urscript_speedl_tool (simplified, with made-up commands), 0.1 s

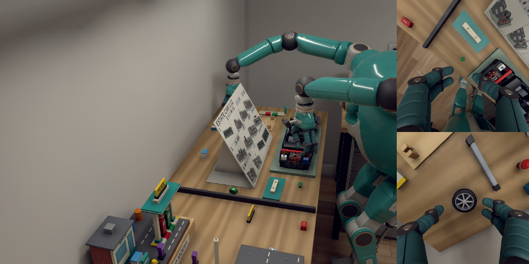R 137 836 1866, 1 100 0, -78 1 -62, 71, tips 0 -45 145, 12 44 146, -12 44 147. L 330 716 1234, 0 100 0, -36 0 93, 34, tips 0 26 145, 12 -25 146, -12 -25 147. Base. Camera 1688, -3 46 89, 100 6 0

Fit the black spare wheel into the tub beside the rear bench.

right: speedl(in_tool([0.003, -0.002, 0.008, 0.00, 0.00, 0.00]), a=5)
right: rq_move(109)
right: set_thumb([0.000, 0.000, 0.000])
right: set_index([0.000, 0.000, 0.000])
right: set_middle([0.000, 0.000, 0.000])
left: speedl(in_tool([0.000, 0.000, 0.000, 0.00, 0.00, 0.00]), a=5)
left: rq_move(185)
left: set_thumb([0.000, 0.000, 0.000])
left: set_index([0.000, 0.000, 0.000])
left: set_middle([0.000, 0.000, 0.000])
set_base([0.000, 0.000, 0.00])
